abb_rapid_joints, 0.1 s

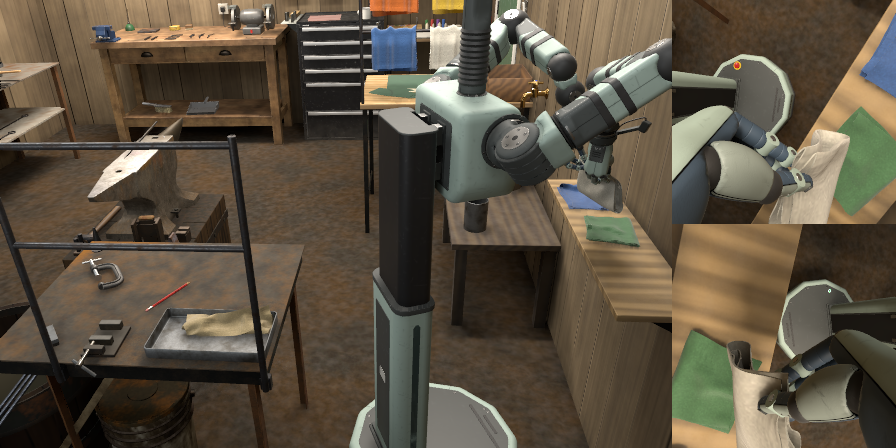R joints 129 18 65 122 58 -17 162, 422 -47 1097, 61 37 -70, -60 -37 -71, 0, tips 12 33 106, 18 46 106, 1 44 106, -11 40 103. L joints 123 20 72 122 66 -15 162, 419 47 1098, 62 -36 -70, 60 -36 72, 0, tips 13 -30 106, 18 -43 106, 2 -42 105, -11 -40 102. Torso joints 839. Base. Camera -572 -1180 1724, 21 85 -47, 96 -26 -4
T_ROB_R: MoveAbsJ [128.8,17.9,64.9,121.6,57.8,-17.3,161.7], vmax, fine, tool0;
T_ROB_R: g_MoveTo 0.0;
T_ROB_R: Set_thumb [12.0,32.5,105.9];
T_ROB_R: Set_index [17.6,45.8,106.4];
T_ROB_R: Set_middle [0.8,43.9,105.9];
T_ROB_R: Set_ring [-10.9,39.9,103.3];
T_ROB_L: MoveAbsJ [123.5,19.7,72.0,122.1,65.6,-14.8,162.1], vmax, fine, tool0;
T_ROB_L: g_MoveTo 0.2;
T_ROB_L: Set_thumb [13.2,-30.1,105.9];
T_ROB_L: Set_index [18.3,-43.3,105.9];
T_ROB_L: Set_middle [2.2,-42.5,105.3];
T_ROB_L: Set_ring [-11.2,-40.0,102.4];
Set_torso [839.2];
Set_base [0.0,0.0,0.0];

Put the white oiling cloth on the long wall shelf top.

T_ROB_R: MoveAbsJ [128.9,17.7,64.9,121.6,57.9,-17.3,161.9], vmax, fine, tool0;
T_ROB_R: Set_thumb [16.7,66.3,89.2];
T_ROB_R: Set_index [15.5,26.4,96.9];
T_ROB_R: Set_middle [3.6,34.0,100.4];
T_ROB_R: Set_ring [-10.4,38.0,102.4];
T_ROB_L: MoveAbsJ [123.5,19.9,72.0,122.3,65.6,-14.8,162.1], vmax, fine, tool0;
T_ROB_L: g_MoveTo 0.0;
T_ROB_L: Set_thumb [16.7,-64.5,89.0];
T_ROB_L: Set_index [15.6,-24.6,96.7];
T_ROB_L: Set_middle [4.1,-33.8,100.2];
T_ROB_L: Set_ring [-10.8,-38.5,101.7];
Set_base [-6.1,-5.9,-6.0];
